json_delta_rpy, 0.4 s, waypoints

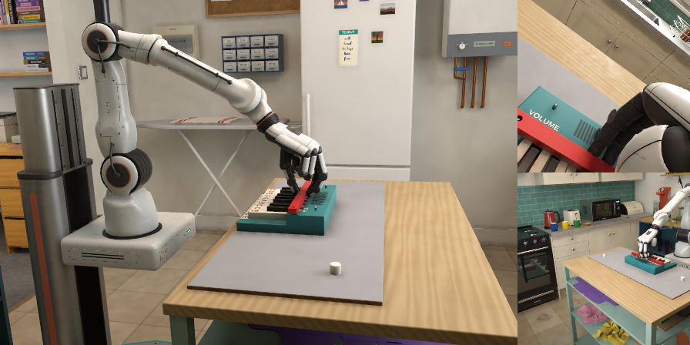R 557 56 81, 3 2 -100, 100 -3 3, 15, tips 21 47 177, 34 83 178, 10 85 177, -15 61 79, -31 59 72. Base. Camera 766 -1240 434, -24 94 -22, 97 24 -3

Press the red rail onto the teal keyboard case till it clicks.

{"arm": {"position": {"x": -2.0, "y": -0.3, "z": -8.9}, "rotation": {"roll": -0.1, "pitch": 0.5, "yaw": 0.0}, "grip": 0.00, "thumb": {"thumb_x": 4.3, "thumb_y": 37.8, "thumb_z": -14.7}, "index": {"index_x": -3.6, "index_y": -18.2, "index_z": -6.9}, "middle": {"middle_x": -1.4, "middle_y": -16.5, "middle_z": -7.5}, "ring": {"ring_x": 0.4, "ring_y": -0.1, "ring_z": 0.0}, "little": {"little_x": 0.7, "little_y": -0.1, "little_z": 0.1}}, "base": {"forward": 0.0, "left": 0.1, "turn_left": 0.0}}
